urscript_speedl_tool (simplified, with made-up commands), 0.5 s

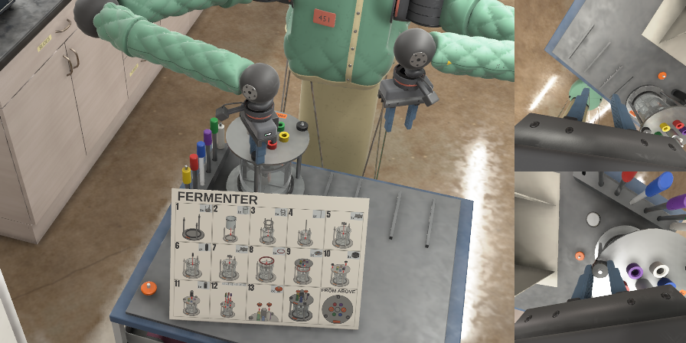R 26 1095 1235, 0 100 0, -38 0 93, 26. L 356 1015 1260, 0 100 0, -98 0 -22, 40. Base. Camera 1304, 2 68 73, 100 -2 0

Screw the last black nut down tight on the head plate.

right: speedl(in_tool([0.000, 0.000, -0.001, 0.00, 0.00, 1.01]), a=5)
right: rq_move(162)
left: speedl(in_tool([0.000, -0.001, 0.000, 0.00, 0.00, 0.00]), a=5)
left: rq_move(163)
set_base([0.000, 0.000, 0.000])
